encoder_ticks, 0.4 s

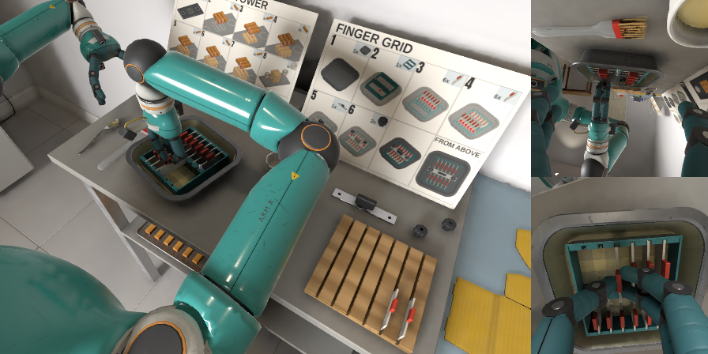R joints 123 46 -65 102 100 -97 22, 468 -10 71, 3 4 -100, 46 88 5, 1, tips 0 -10 145, 12 8 146, -12 8 147. L joints 119 50 -84 28 -21 112 -7, 604 164 123, -41 -77 -49, 90 -44 -5, 126, tips 0 75 146, 12 -73 146, -12 -73 146. Torso joints 340. Camera 68 -328 594, 61 15 -78, 29 -96 4
3449,2572,1303,3207,3184,939,2303,1,0,-10,145,12,8,146,-12,8,147,3404,2622,1092,2371,1809,3319,1971,126,0,75,146,12,-73,146,-12,-73,146,340

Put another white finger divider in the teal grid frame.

3441,2572,1300,3210,3176,945,2302,0,0,0,141,12,2,143,-12,-1,143,3404,2622,1092,2370,1809,3319,1971,126,0,75,146,12,-73,146,-12,-73,146,340
